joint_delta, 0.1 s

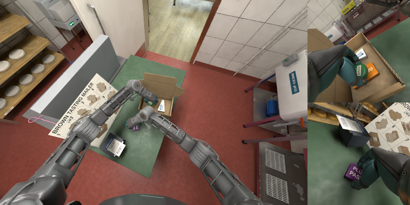R joints 28 2 -62 77 55 -67 -57, 358 155 889, 1 0 -100, -32 95 -1, 55, tips 15 11 124, 21 81 125, 4 83 125, -12 83 122. L joints 42 18 -52 64 78 -70 -73, 541 53 922, 1 -1 -100, 13 99 -1, 46, tips 16 -12 124, 21 -73 126, 4 -73 125, -13 -67 121. Torso joints 522. Base. Head 5 66. Camera 219 5 1663, 41 3 -91, 8 -100 0

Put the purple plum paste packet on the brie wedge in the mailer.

R496495497476502515481492t500504500i500495500m500495500r499495500 L496488499470499512477485t499490499i500506499m500504499 B500500500
